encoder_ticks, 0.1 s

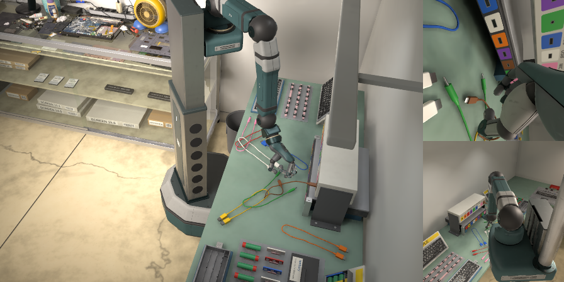R joints 84 76 95 -42 -44, 112 -585 45, -38 -38 -84, 64 -76 6, 17, tips 17 25 106, 17 70 108, 6 43 74. Torso joints 858. Base. Camera -495 -1496 1255, 24 68 -69, 95 -33 0
3000,2914,3129,1576,1546,17,17,25,106,17,70,108,6,43,74,858,0,0,2048

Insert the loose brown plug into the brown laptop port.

3006,2970,3071,1524,1398,17,17,24,106,17,69,108,6,44,75,858,0,0,2048
